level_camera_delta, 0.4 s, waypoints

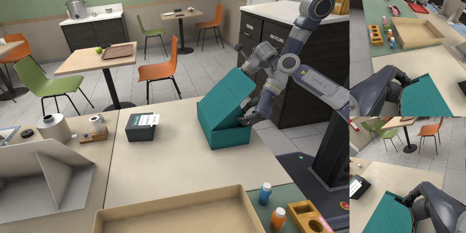R 172 461 817, -58 66 -48, -30 38 87, 2, tips 15 36 124, 24 53 126, 7 53 125, -10 43 56, -22 42 51. L 199 460 622, -69 66 30, 5 -37 93, 2, tips 14 -38 124, 24 -55 125, 7 -54 125, -10 -43 56, -22 -42 51. Base. Camera 1363, -6 57 82, 99 11 0

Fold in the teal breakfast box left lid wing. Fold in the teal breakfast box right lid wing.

R500501499500499499523t500486500i500518499m500514500r500498504l501498502 L500502502501501499521t500513500i500486499m500485500r500502502l500501503 B500500500
